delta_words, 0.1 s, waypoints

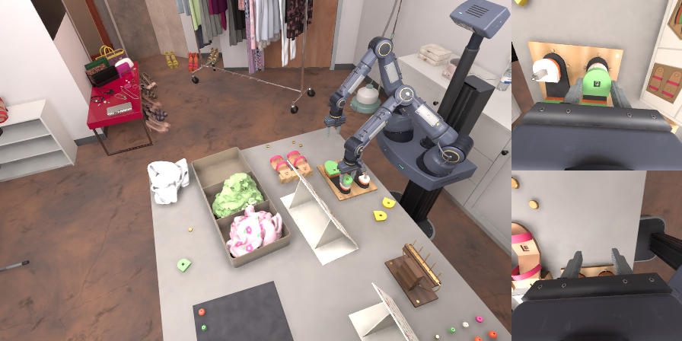R 377 1113 1367, 0 100 0, 95 0 30, 55. L 392 1143 1034, 1 100 1, -95 1 -30, 50. Base. Camera 1241, -5 71 70, 100 7 0

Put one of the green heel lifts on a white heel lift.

R right 0 tipaway 0 L down 16 tipleft 1 close 10 B500500500
